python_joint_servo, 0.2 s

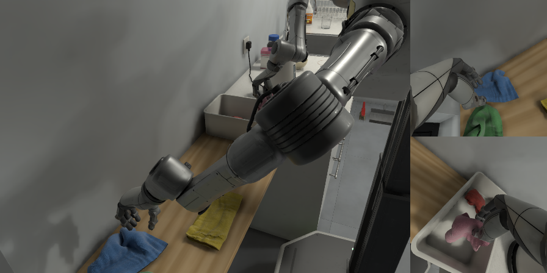R joints 73 69 -127 139 12 -61 120, 413 -247 179, -24 1 -97, 97 -4 -24, 11, tips 16 37 134, 25 63 135, 7 65 136, -11 65 131. L joints 35 90 -82 100 11 -14 89, 550 550 183, 3 0 -100, -100 -1 -3, 31, tips 15 -27 134, 25 -75 135, 6 -74 135, -11 -75 131. Torso joints 927. Camera 139 1014 818, 35 -77 -54, -92 -38 -6
right.servo_j([1.277, 1.199, -2.216, 2.424, 0.216, -1.068, 2.087])
right.gripper.move(0.011)
right.move_thumb(0.016, 0.037, 0.134)
right.move_index(0.025, 0.063, 0.135)
right.move_middle(0.007, 0.065, 0.136)
right.move_ring(-0.011, 0.065, 0.131)
left.servo_j([0.617, 1.570, -1.440, 1.740, 0.192, -0.243, 1.553])
left.gripper.move(0.031)
left.move_thumb(0.015, -0.027, 0.134)
left.move_index(0.025, -0.075, 0.135)
left.move_middle(0.006, -0.074, 0.135)
left.move_ring(-0.011, -0.075, 0.131)
torso.move(0.927)

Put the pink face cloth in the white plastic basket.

right.servo_j([1.246, 1.190, -2.216, 2.418, 0.192, -1.079, 2.099])
right.gripper.move(0.000)
right.move_thumb(0.018, 0.057, 0.127)
right.move_index(0.023, 0.054, 0.132)
right.move_middle(0.006, 0.057, 0.133)
right.move_ring(-0.011, 0.062, 0.130)
left.move_thumb(0.014, -0.027, 0.134)
left.move_middle(0.006, -0.075, 0.135)
